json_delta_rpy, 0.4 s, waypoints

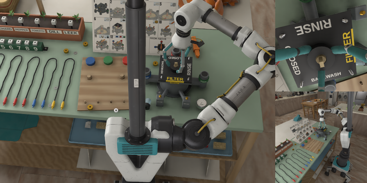R 512 -159 133, -6 7 -100, -68 72 9, 45, tips 0 -28 198, 22 15 198, -27 17 199. Base. Camera -523 -53 1411, 57 4 -82, 4 -100 -2

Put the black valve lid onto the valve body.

{"arm": {"position": {"x": -0.6, "y": 0.2, "z": 0.9}, "rotation": {"roll": 0.0, "pitch": -0.3, "yaw": 0.0}, "grip": 0.25, "thumb": {"thumb_x": 0.0, "thumb_y": -1.0, "thumb_z": 0.0}, "index": {"index_x": 0.5, "index_y": 0.5, "index_z": 0.6}, "middle": {"middle_x": -0.6, "middle_y": 0.1, "middle_z": 0.5}}, "base": {"forward": 0.1, "left": 0.1, "turn_left": 0.0}}
